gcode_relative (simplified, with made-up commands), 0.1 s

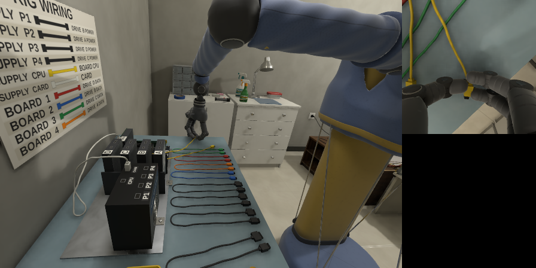R -243 -844 816, 4 -4 -100, -76 -65 0, 0, tips 0 -13 157, 15 5 159, -15 13 160. Base. Camera 622 -898 1231, -91 9 -41, 6 100 7

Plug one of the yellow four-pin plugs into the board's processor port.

G91 G1 X1.8 Y-1.4 Z7.5
